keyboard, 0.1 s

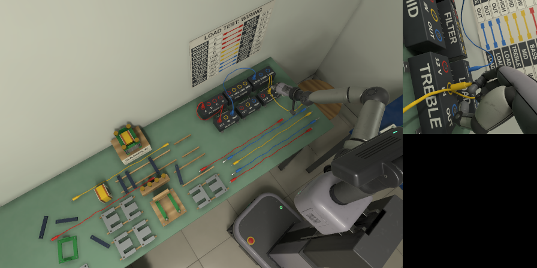R 402 1259 795, -10 86 50, -84 -34 42, 9, tips 15 24 90, 15 54 92, 5 36 62, -8 34 56. Base. Camera 1329, 1 92 40, 100 -1 0

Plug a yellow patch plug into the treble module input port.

> a1 k2 e3 j2
